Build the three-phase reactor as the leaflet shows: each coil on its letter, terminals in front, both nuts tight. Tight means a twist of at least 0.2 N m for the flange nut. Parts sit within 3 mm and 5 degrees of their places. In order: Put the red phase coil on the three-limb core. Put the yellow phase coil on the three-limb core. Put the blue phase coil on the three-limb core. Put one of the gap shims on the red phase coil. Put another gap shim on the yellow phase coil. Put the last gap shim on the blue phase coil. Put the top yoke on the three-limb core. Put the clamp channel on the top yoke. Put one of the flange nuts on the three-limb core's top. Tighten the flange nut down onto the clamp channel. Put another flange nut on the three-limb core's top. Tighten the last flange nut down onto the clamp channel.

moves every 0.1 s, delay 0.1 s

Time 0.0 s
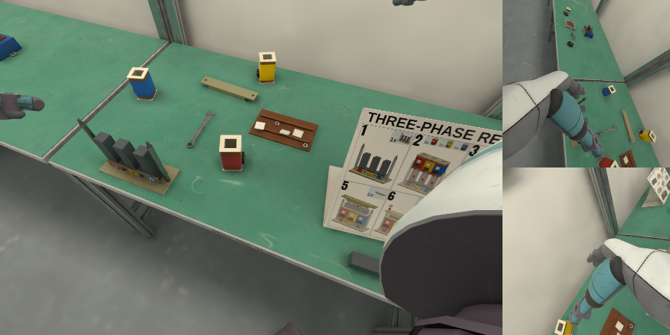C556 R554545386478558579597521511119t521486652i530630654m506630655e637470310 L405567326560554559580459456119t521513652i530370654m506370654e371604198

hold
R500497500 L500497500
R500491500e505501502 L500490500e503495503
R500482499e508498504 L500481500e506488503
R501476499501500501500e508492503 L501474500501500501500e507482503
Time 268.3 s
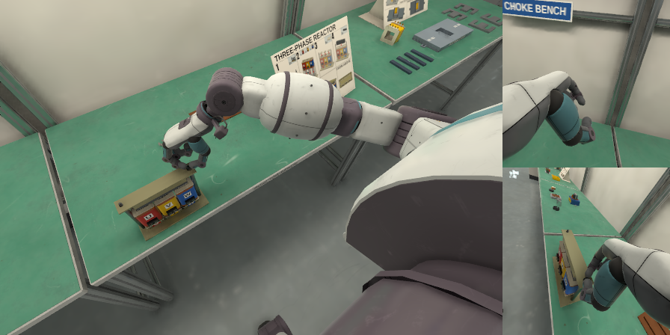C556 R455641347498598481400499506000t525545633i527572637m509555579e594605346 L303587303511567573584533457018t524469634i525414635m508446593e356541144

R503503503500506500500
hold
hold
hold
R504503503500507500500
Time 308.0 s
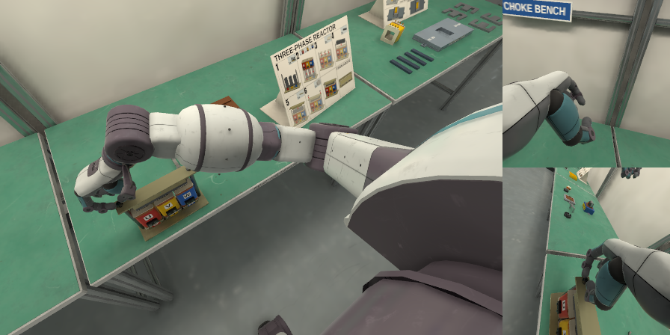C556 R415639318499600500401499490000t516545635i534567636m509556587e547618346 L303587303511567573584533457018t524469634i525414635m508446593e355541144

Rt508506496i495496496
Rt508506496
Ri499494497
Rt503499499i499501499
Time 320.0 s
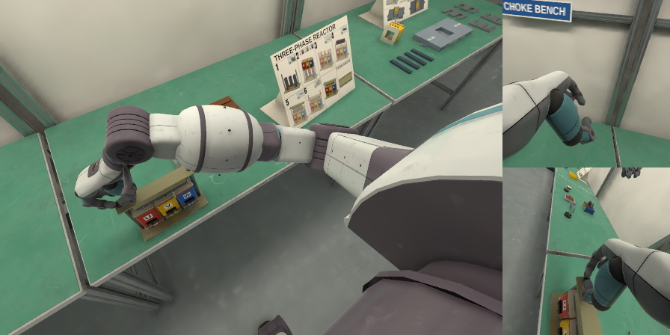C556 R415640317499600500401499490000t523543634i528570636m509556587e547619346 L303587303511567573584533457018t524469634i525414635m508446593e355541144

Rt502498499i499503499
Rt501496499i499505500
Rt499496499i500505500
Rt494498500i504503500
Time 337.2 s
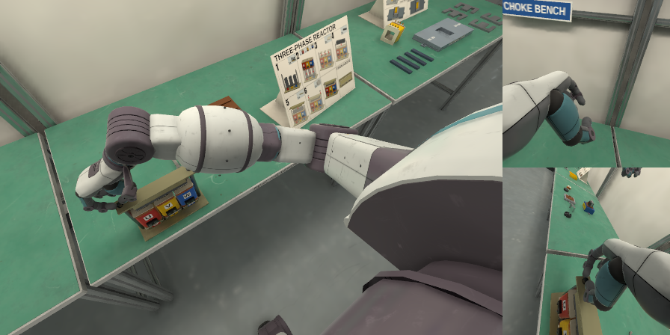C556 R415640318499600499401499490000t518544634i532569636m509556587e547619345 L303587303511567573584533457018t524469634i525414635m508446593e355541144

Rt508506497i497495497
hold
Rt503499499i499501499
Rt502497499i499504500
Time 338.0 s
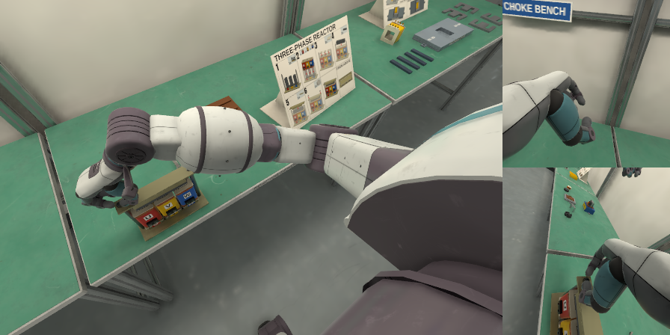C556 R415641317499600500401499490006t524539634i527575635m509556587e548619345 L303587303511567573584533457018t524469634i525414635m508446593e355541144

Rt489507500i510495500
Rt494507500i505494500
Rt500507499i499493498
Rt505508498i495492497
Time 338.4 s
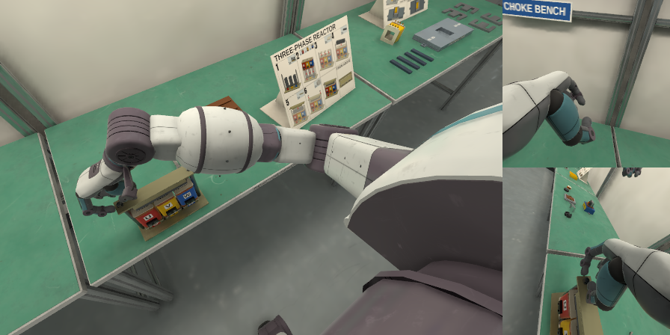C556 R415641317499600500401499490000t512546634i538569636m509556587e548619345 L303587303511567573584533457018t524469634i525414635m508446593e355541144

Rt507507498i495492497
Rt507505499i497496499
Rt508504498i497496498
Rt508504497i496497497
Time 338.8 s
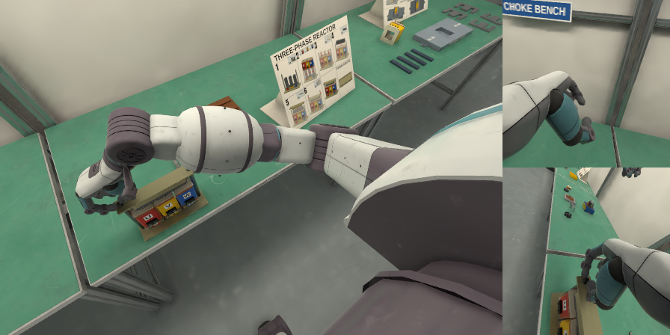C556 R415640317499600500401499490000t513547634i535566635m509556587e547619345 L303587303511567573584533457018t524469634i525414635m508446593e355541144

Rt509504497i496497497
Rt509505497i496496497
Rt509506496i496496497
Rt508506497i496495497
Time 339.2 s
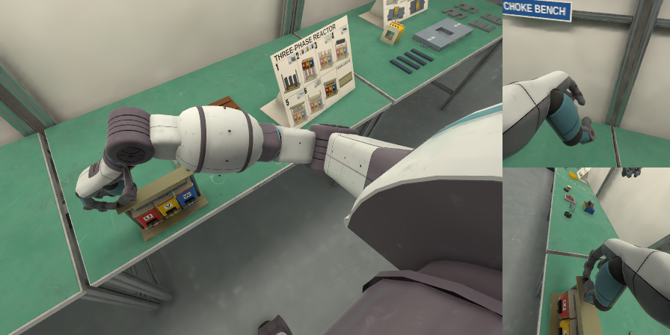C556 R415640317499600500401499490000t519544634i531569636m509556587e547619345 L303587303511567573584533457018t524469634i525414635m508446593e355541144

Rt508506497
hold
Rt503498499i500503499
Rt501496499i499505500
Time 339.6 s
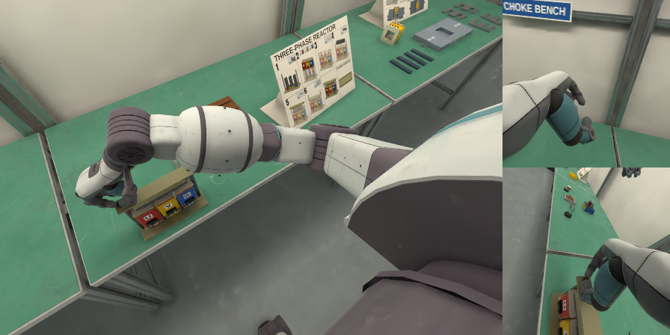C556 R415640317499600500401499490000t524543635i527570636m509556587e547619345 L303587303511567573584533457018t524469634i525414635m508446593e355541144

Rt499496499i500505500
Rt494498500i505503500
Rt489502500i509498500
Rt487506500i511495500
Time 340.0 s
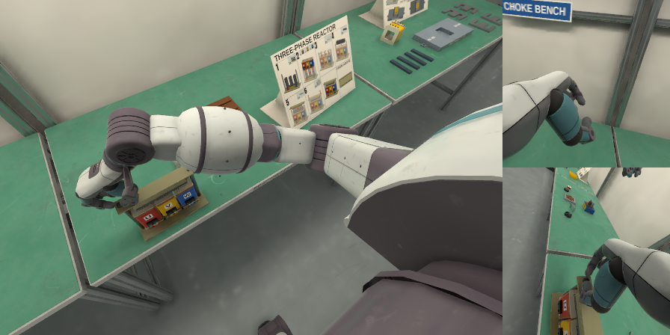C556 R415641317499600500401499490005t522539634i530575635m509556587e548619345 L303587303511567573584533457018t524469634i525414635m508446593e355541144

Rt491507500i507494500
Rt498507499i502494499
Rt505508499i497492498
Rt507508498i495492497
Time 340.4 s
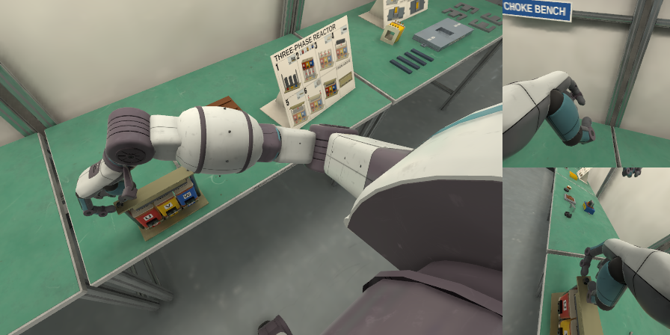C556 R415641317499600500401499490000t512547633i538568635m509556587e548619345 L303587303511567573584533457018t524469634i525414635m508446593e355541144

Rt508505499
Ri496496498
Rt508504498i496497498
Rt509504497i496497497
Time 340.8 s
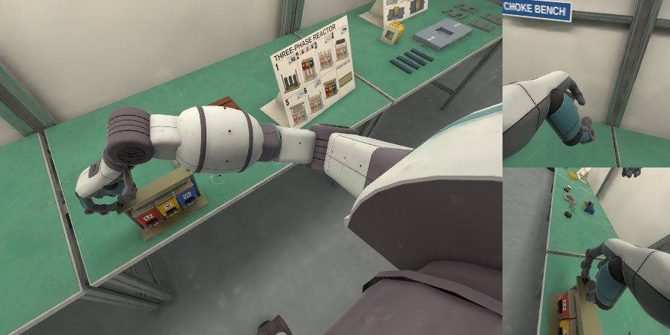C556 R415640317499600500401499490000t514547634i535566636m509556587e547619345 L303587303511567573584533457018t524469634i525414635m508446593e355541144

Rt510505497i496497497
Rt509505496i496496496
Rt509506496i496496497
hold
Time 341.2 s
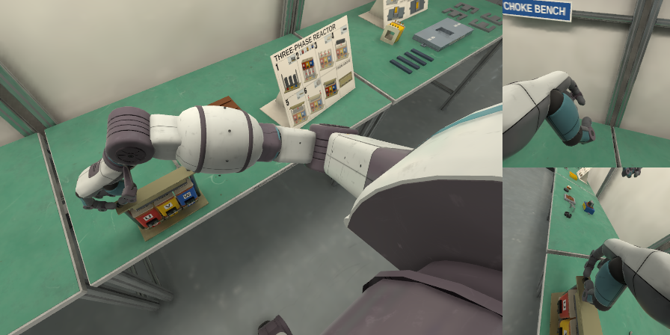C556 R415640317499600499401499490000t520544634i530570636m509556587e547619345 L303587303511567573584533457018t524469634i525414635m508446593e355541144

Rt506507497
Rt503499499i499501499
Rt502496499i499505499
Rt501495499
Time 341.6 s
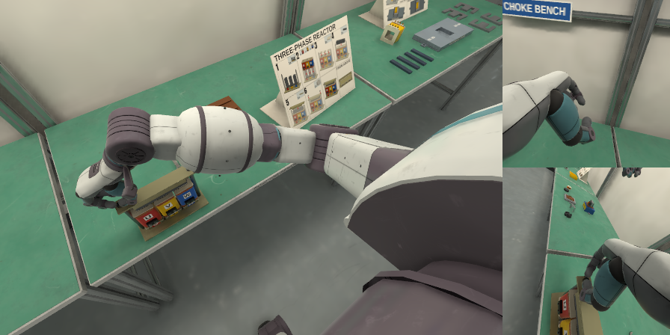C556 R415641317499600499401499490000t525543634i528570635m509556587e548619345 L303587303511567573584533457018t524469634i525414635m508446593e355541144

Rt496497500i502504500
R500500500t491501500i507500500
Rt488505500i511496500
Rt489506500i509494500
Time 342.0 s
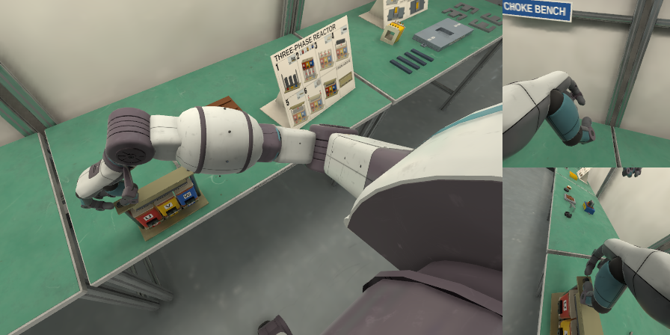C556 R415641317499600500401499490005t519540633i532575635m509556587e548619345 L303587303511567573584533457018t524469634i525414635m508446593e355541144

Rt495507500i504494500
Rt502507499i498493499
Rt506508498i495492497
Rt507506499i495493498
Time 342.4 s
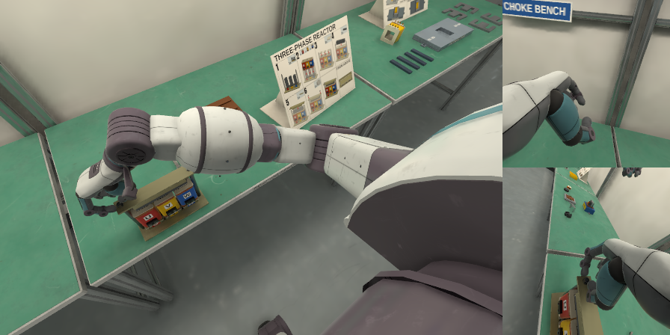C556 R415641317499600500401499490000t513547633i537567635m509556587e548619345 L303587303511567573584533457018t524469634i525414635m508446593e355541144

Rt507505499
Ri497496498
Rt508504497i496497497
Rt509504497
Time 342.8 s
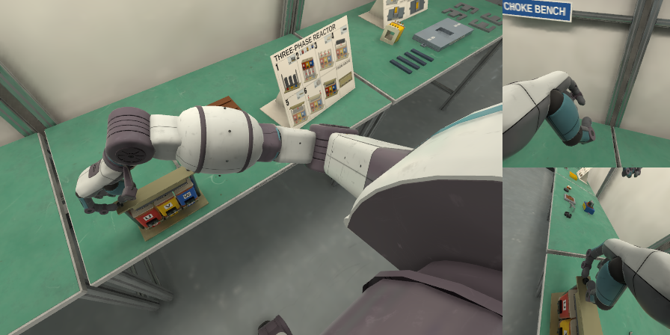C556 R415640317499600500401499490000t514547635i535566636m509556587e547619345 L303587303511567573584533457018t524469634i525414635m508446593e355541144

Rt510505496i495496496
Rt509506496i496496496
R500501499t508506497
Rt507507497i498495497
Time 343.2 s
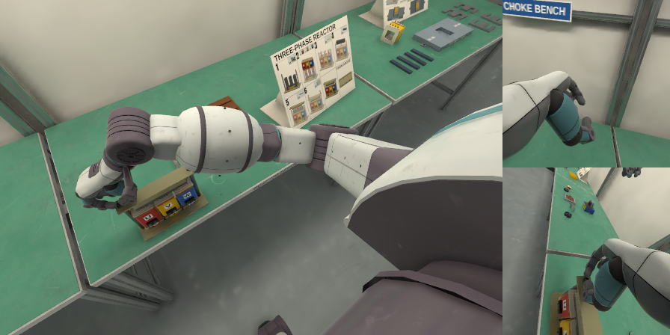C556 R415641317499600500401499490000t521544634i529570636m509556587e547619345 L303587303511567573584533457018t524469634i525414635m508446593e355541144

Rt504500500i499501500
Rt503497499i499503500
Rt501495499i499505500
Rt498496499i501504500
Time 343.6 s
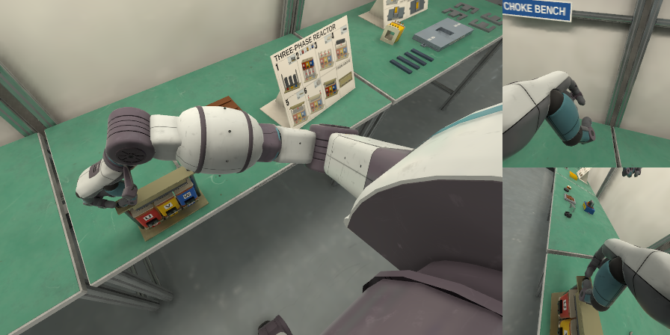C556 R415641317499600499401499490001t525542634i527572636m509556587e548619345 L303587303511567573584533457018t524469634i525414635m508446593e355541144

Rt493499500i506501500
Rt489503500i510497500
Rt488506500i510495500
Rt493507500i506494500
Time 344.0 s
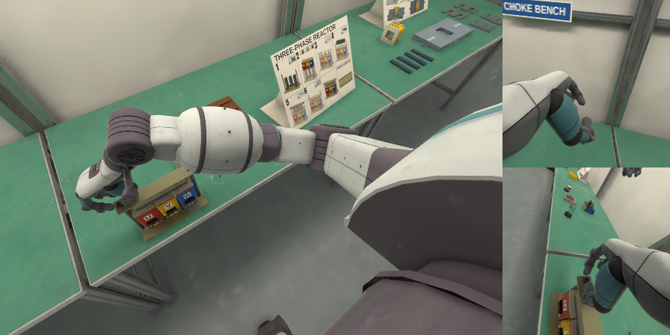C556 R415641317499600500401499490003t517541633i535573636m509556587e547619345 L303587303511567573584533457018t524469634i525414635m508446593e355541144

Rt499507500i500493499
Rt505508499i496492498
Rt507508498i495492497
Rt507505498i497496498
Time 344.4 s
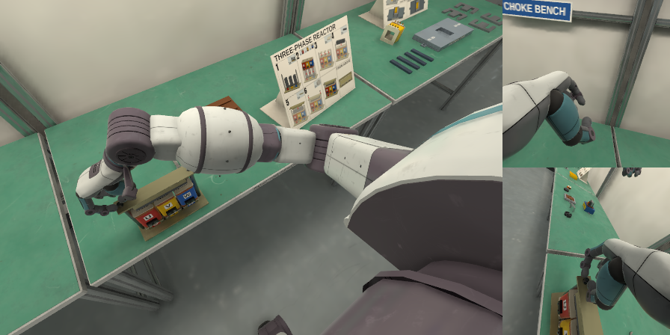C556 R415641317499600500401499490000t513547634i536565635m509556587e548619345 L303587303511567573584533457018t524469634i525414635m508446593e355541144

Ri497496498
Rt508504497i496497497
Rt509504497
Rt509505497i496497497
